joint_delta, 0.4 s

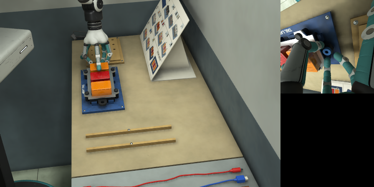R joints -61 45 103 -17 44 35, 338 405 47, 10 -24 -97, 78 62 -8, 34, tips 0 -25 147, 111 -36 131, 14 20 146, -14 20 147, -106 -34 136. Torso joints 770. Base. Camera 881 -985 901, -21 80 -57, 97 23 -3

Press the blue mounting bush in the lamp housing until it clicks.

R510479520521476476501t500501500i501500499m500500500r500500500l494498494 B500500500
